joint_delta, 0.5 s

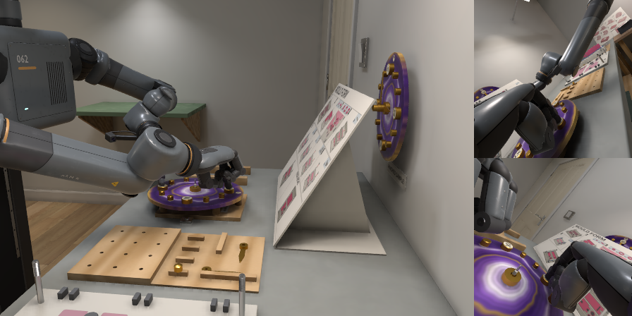R joints 50 68 -75 104 16 5 55, 604 -81 45, 31 43 -85, 49 69 53, 0, tips 23 44 81, 24 50 125, 6 44 75, -13 40 67. L joints 43 53 -58 126 -161 37 -130, 452 -73 47, 35 -39 -85, -58 62 -52, 0, tips 23 -44 81, 24 -48 124, 6 -44 75, -13 -40 67. Torso joints 625. Base. Camera 766 -875 313, -17 95 -25, 98 18 0

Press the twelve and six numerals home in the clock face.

R519506485508503491509500t500500500i500497498m500500500r500500500 L505504500504508504499500t500500500i500506498m500500500r500500500
